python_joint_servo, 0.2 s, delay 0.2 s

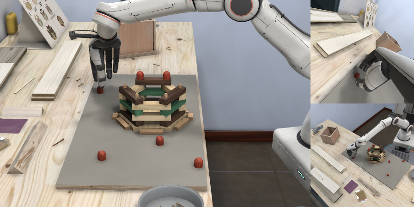R joints 27 43 62 -57 71 57, 694 -438 65, 0 0 -100, 4 -100 0, 40, tips 21 36 176, 30 97 178, 6 97 177, -18 98 173, -39 100 155. Torso joints 326. Base. Camera 829 1246 736, -18 -89 -42, -98 20 -1
arm.servo_j([0.465, 0.757, 1.080, -0.998, 1.242, 0.987])
arm.gripper.move(0.040)
arm.move_thumb(0.021, 0.036, 0.176)
arm.move_index(0.030, 0.097, 0.178)
arm.move_middle(0.006, 0.097, 0.177)
arm.move_ring(-0.018, 0.098, 0.173)
arm.move_little(-0.039, 0.100, 0.155)
torso.move(0.326)
base.move(0.000, 0.000, 0.000)

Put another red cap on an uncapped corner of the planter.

arm.servo_j([0.463, 0.775, 1.122, -1.002, 1.185, 1.051])
arm.gripper.move(0.027)
arm.move_thumb(0.021, 0.040, 0.176)
arm.move_index(0.030, 0.094, 0.178)
arm.move_middle(0.006, 0.093, 0.177)
arm.move_ring(-0.018, 0.088, 0.173)
arm.move_little(-0.039, 0.091, 0.155)
